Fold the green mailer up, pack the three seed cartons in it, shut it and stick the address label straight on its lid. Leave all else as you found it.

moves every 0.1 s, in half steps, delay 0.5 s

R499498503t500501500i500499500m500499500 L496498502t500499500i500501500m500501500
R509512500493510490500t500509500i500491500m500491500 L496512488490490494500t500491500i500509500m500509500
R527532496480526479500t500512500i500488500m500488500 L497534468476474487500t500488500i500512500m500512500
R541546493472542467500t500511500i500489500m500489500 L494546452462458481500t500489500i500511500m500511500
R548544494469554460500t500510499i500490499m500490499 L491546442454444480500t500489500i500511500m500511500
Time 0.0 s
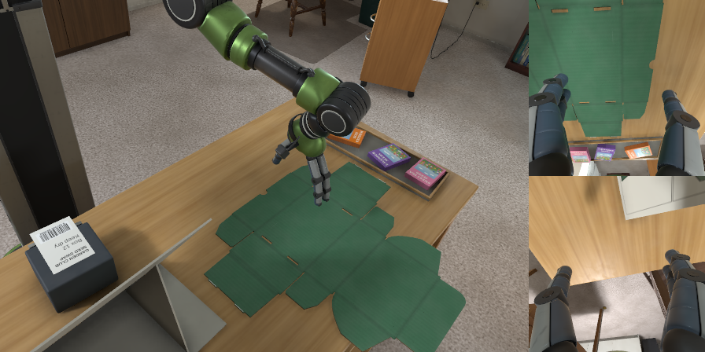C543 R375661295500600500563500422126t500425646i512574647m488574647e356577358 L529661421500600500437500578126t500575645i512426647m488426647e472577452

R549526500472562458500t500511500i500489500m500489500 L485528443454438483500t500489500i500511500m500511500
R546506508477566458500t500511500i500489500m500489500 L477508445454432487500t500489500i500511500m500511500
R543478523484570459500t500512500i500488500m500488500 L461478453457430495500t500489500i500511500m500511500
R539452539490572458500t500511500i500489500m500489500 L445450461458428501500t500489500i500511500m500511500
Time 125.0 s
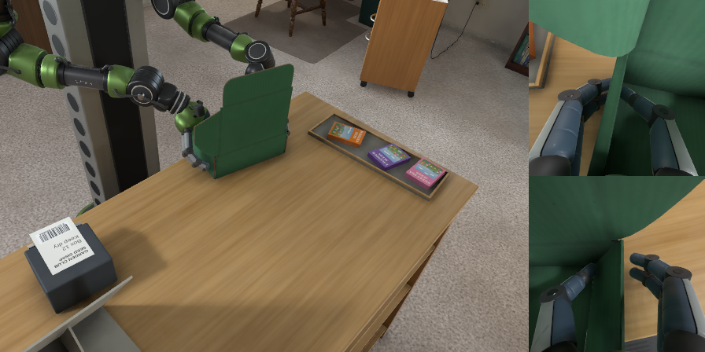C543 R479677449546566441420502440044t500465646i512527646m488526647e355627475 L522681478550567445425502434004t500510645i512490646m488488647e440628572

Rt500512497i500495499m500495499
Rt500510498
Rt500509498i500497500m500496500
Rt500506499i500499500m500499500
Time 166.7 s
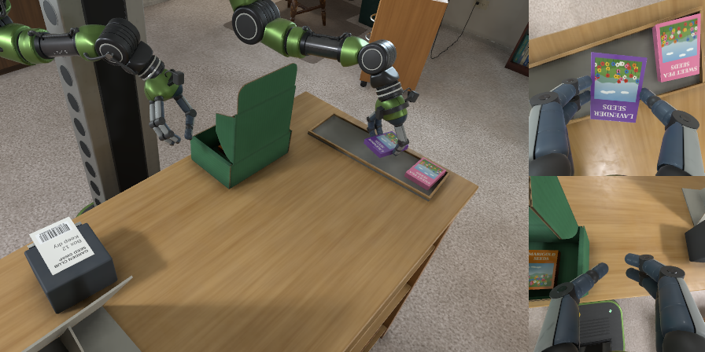C543 R462654443537573443432480429023t500479645i512519646m488520646e346622485 L591670471521597509544499410064t500539645i512458647m488458646e502621529

L402400595517526501500
L402400595518526502500
L393402582518532502500
L381406566517536503500
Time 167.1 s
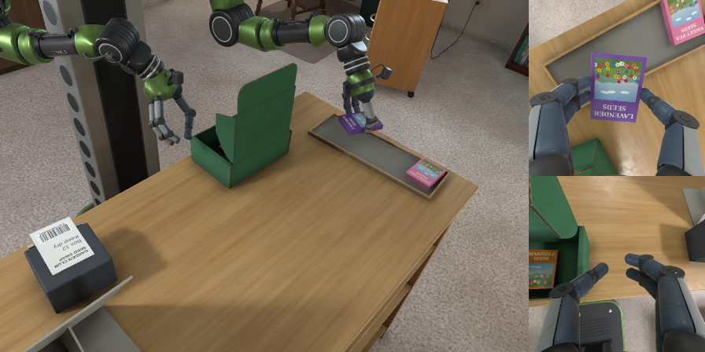C543 R462654443537573443432480429023t500479645i512519646m488520646e346622485 L569655479527596509526502404064t500539645i512458647m488458646e484629540

L367418534514544503500
L356434504511550503500
L351458473507556502500
L349478450503560503500
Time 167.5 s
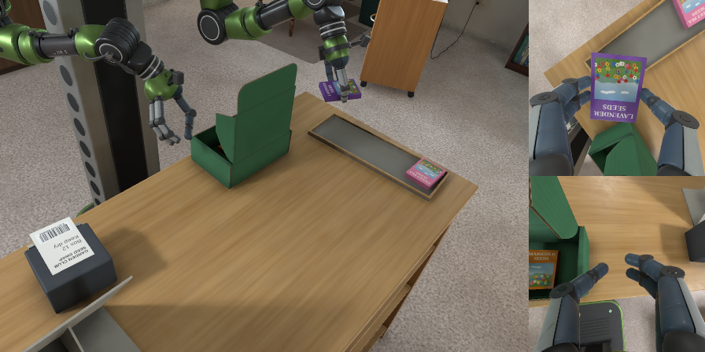C543 R462654443537573443432480429023t500479645i512519646m488520646e347622485 L556642492529595512515508401064t500539645i512458647m488458646e478631544

L352500433498562504500
L359520424496562507500
L368546418493560510500
L381570417491558514500
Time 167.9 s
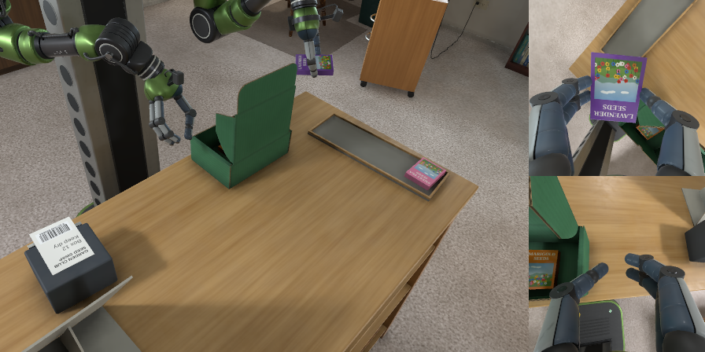C543 R462654443537573443432480430023t500479645i512519646m488520646e347622485 L534629496532594511488515402064t500539645i512458647m488458646e470632548

L400596421491554517500
L423618427491546520500
L445638439492538521500
L463644449492528521500
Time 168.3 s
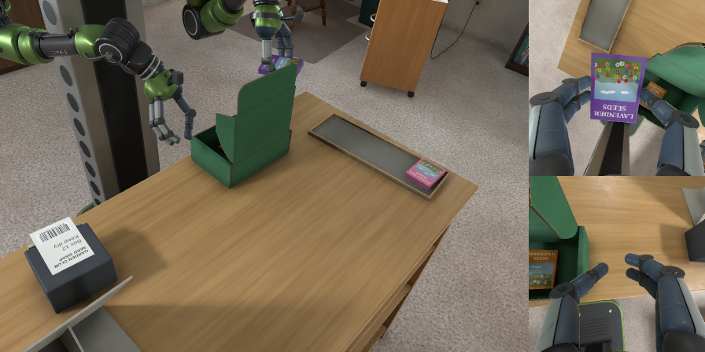C543 R462654443537573443432480430023t500479645i512519646m488520646e347622485 L513631485532595500458514410064t500539645i512458647m488458646e465633553

L478612468494518517500
L489568483495510510500
hold
hold
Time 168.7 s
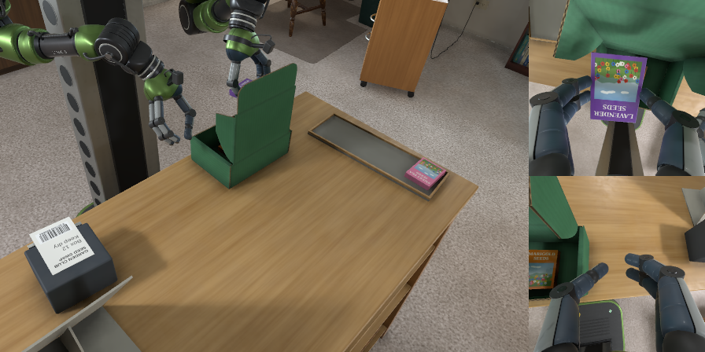C543 R462654443537573443432480429023t500479645i512519646m488520646e347622485 L499646473523597489436507424064t500539645i512458647m488458646e461633559

hold
hold
L497524497
L496548496
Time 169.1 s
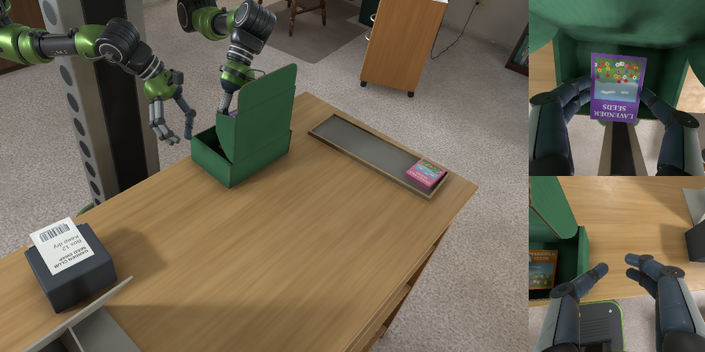C543 R462654443537573443432480429023t500479645i512519646m488520646e347622485 L497660469515598486429500429064t500539645i512458647m488458646e460632561

L493570493
L495578494
L496570496
L497558497
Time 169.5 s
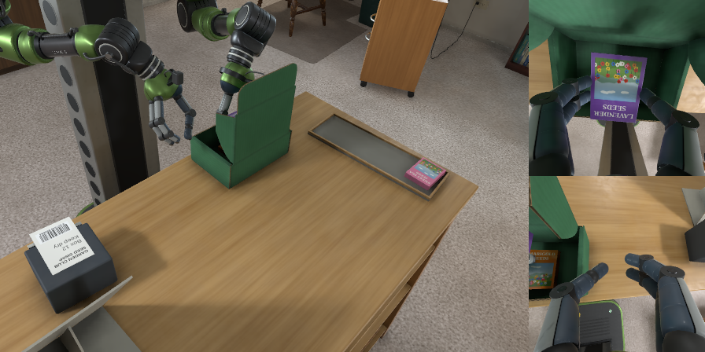C543 R462654443537573443432480429023t500479645i512519646m488520646e347622485 L497660469515598485429500429064t500539645i512458647m488458646e460632561

L497542500
L499528501
L499516501
hold
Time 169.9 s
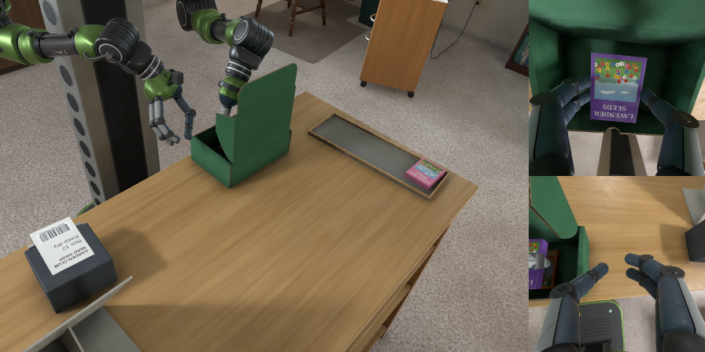C543 R462654443537573443432480429023t500479645i512519646m488520646e347622485 L496672468515598486429500429064t500539645i512458647m488458646e459632563

hold
hold
hold
R511468473 Lt500493500i500508500m500504500
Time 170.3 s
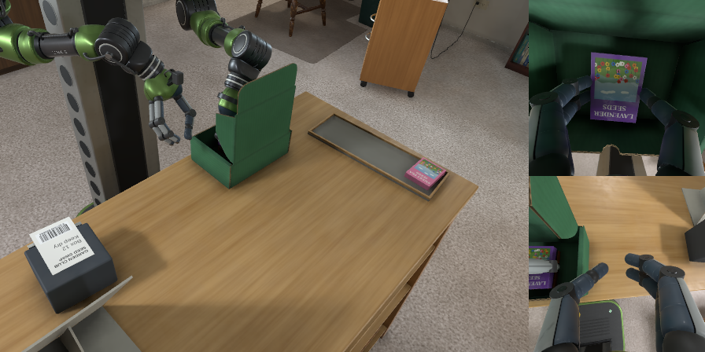C543 R462654443537573443432480429023t500479645i512519646m488520646e347622485 L496677468515598485429500429064t500539645i512458647m488458646e459632563

R523436445500502500500 L500500503t500500501i500501500m500500501
R533408422 Lt500501500i500498500m500498500
R537398411 L501498501t500502500i500497500m500497500
R535394406 L500484500t500503499i500496500m500496499
R530398409 L500468500t500509500i500492500m500493500
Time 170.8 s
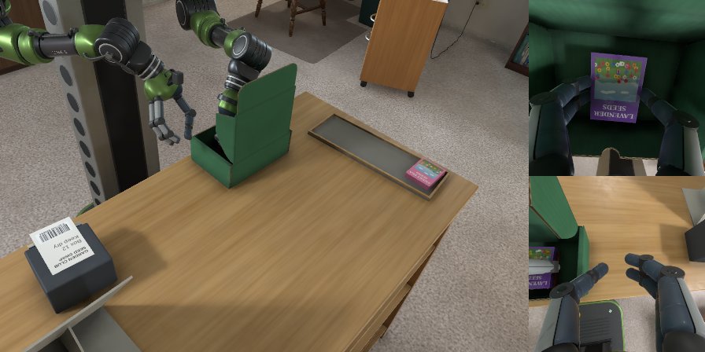C543 R462654443537573443432480429023t500479645i512519646m488520646e347622485 L496678467515598485429500429064t500539645i512458647m488458646e459632563

R519422433 L499450501i500494500m500495500
L500436503i500497500m500497500
L501422507
L504406507499500499500
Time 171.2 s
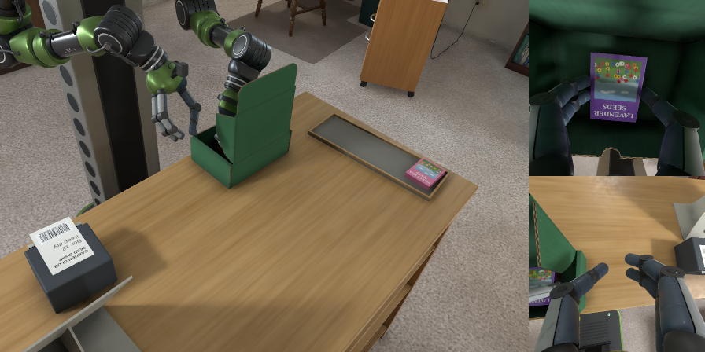C543 R466642432537573443432480430023t500479645i512519646m488520646e359627487 L496678468515598485429500429069t500542646i512456647m488455647e459632563

L503386494495506489500
R499498501 L498368477489512477500
L491354464484518468500
L487346460480518464500
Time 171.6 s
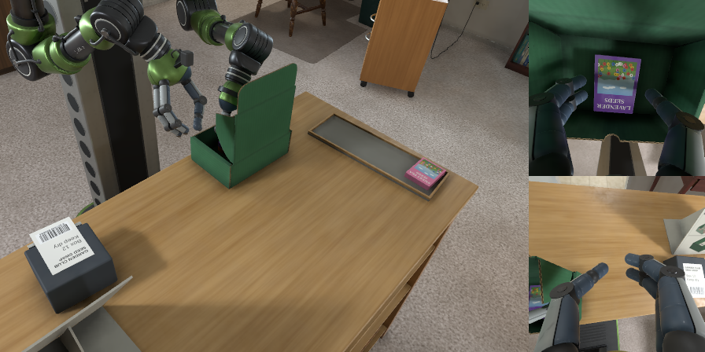C543 R470631422537573443432480430023t500479645i512519646m488520646e375631482 L496671468515598485429500429083t500550646i512450647m488450646e459632563

L486346461480516464500
R499498501499500499500 L485348464478512465500
L490356466478504471500
L500364465480496475500
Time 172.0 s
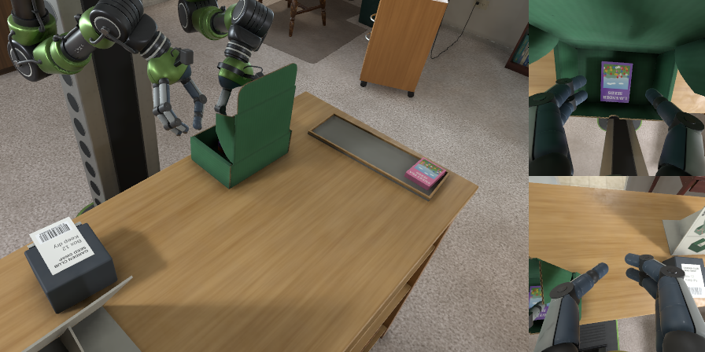C543 R470630422537573443431480430023t500479645i512519646m488520646e376632482 L496651465523595480426503433083t500551646i512450647m488450646e461633558

L515378455482484484500
L536396444486474491500
L559424434490462501500
R499500501 L580450427494456508500
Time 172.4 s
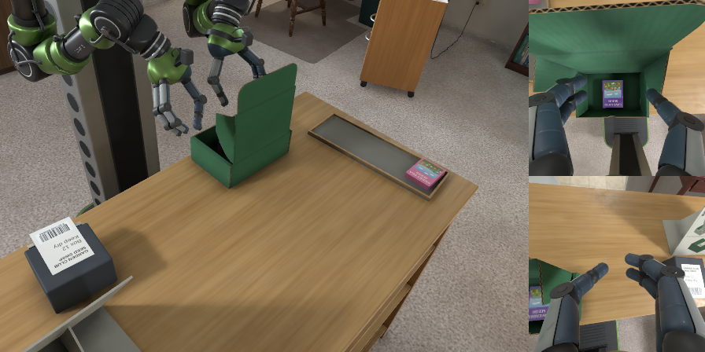C543 R470630421537573443431480430023t500479645i512519646m488520646e376632481 L495630460536588469423510437083t500551646i512450647m488450646e464633553

L597476425498450516500
L611494428502448520500
L622510434504446524500
L632520442505444526500
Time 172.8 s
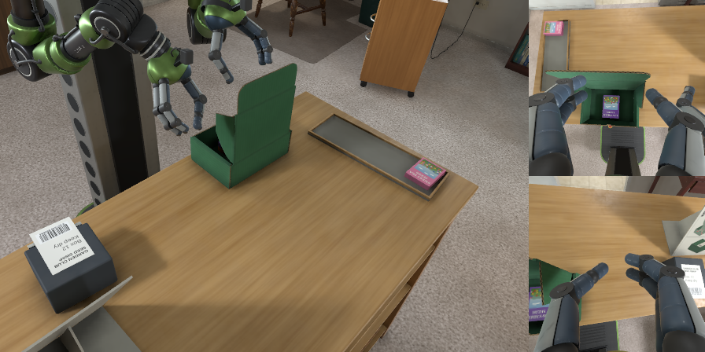C543 R470630421537573442431480430023t500479645i512519646m488520646e376632482 L499611451547581466431510429083t500551646i512450647m488450646e470630535

L643530450503442527500
L651536462503442527500
L656542476502442528500
L657548489502442528500
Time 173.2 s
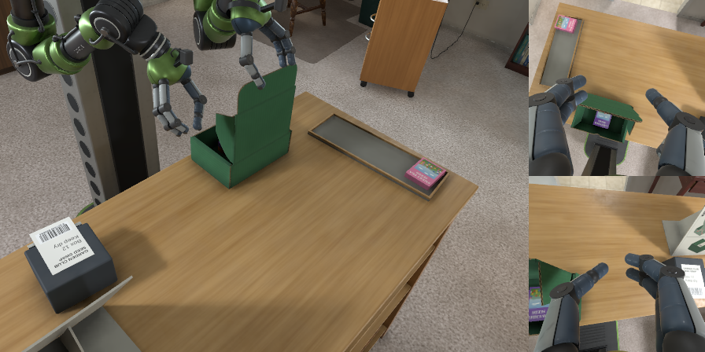C543 R470630421537573442431480430023t500479645i512519646m488520646e376632482 L513608441547585477448505415083t500551646i512450647m488450646e475627523

L660550503501444527500
L658552516501446524500
L656552529497448520500
L654552539495450515500
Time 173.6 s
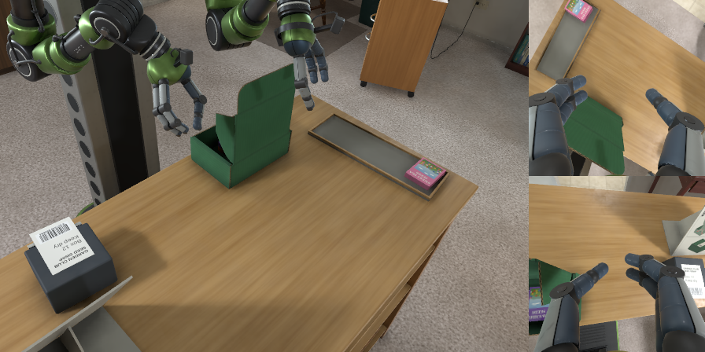C543 R470630421537573442431480430023t500479645i512519646m488520646e376632482 L534613433539592492476502403083t500551646i512450647m488450646e485620512

L654548547494452511500
L654542550494452505500
L656534551496452501500
L654530553497452497500
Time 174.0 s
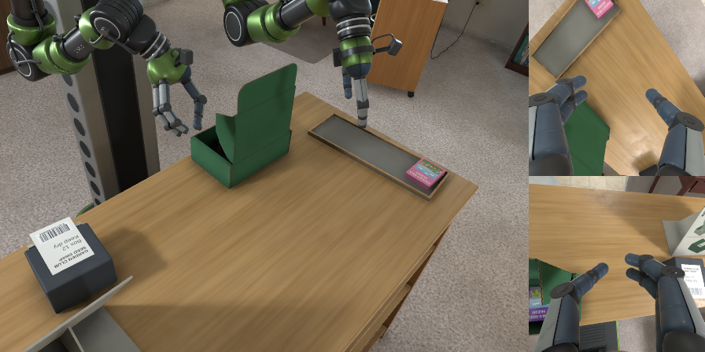C543 R470630421537573442431480430023t500479645i512519646m488520646e376632482 L558620433526597503505502400083t500551646i512450647m488450646e497613508

L654524556499452496500
L652522560500450494500
L649520568502450496500
L639520572502450496500
